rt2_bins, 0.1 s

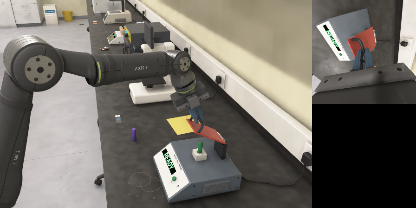R 251 -636 249, 1 -38 -93, 0 -93 38, 9. Camera -505 -314 734, 86 -20 -47, -23 -97 -1

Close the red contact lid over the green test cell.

0 127 133 121 128 128 128 239
